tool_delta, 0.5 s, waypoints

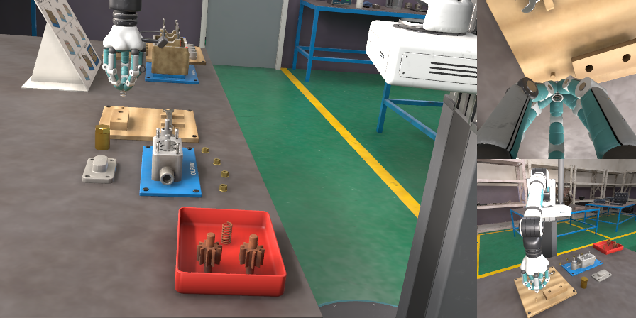R -263 350 1418, 0 100 0, -90 0 -44, 11, tips 0 -11 147, 13 -4 147, 9 12 146, -8 12 146, -12 -4 146. Camera 441, 3 35 94, 100 -9 0

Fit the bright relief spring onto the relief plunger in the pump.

R693492469500500500489t500509495i487504493m492490493r508490493l511504493
